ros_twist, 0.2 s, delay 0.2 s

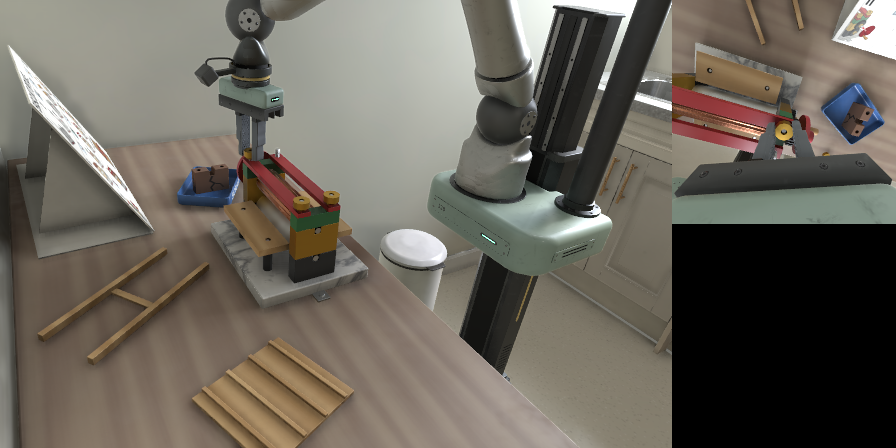R 541 -128 170, 0 0 -100, 37 -93 0, 23. Base. Camera 851 637 506, -48 -72 -50, -86 51 8

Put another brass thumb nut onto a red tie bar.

twist: {linear: {x: 0.000, y: 0.000, z: 0.000}, angular: {x: 0.00, y: 0.00, z: 0.00}}
gripper: {position: 0.036}
cmd_vel: {linear: {x: 0.000, y: 0.000}, angular: {z: 0.00}}
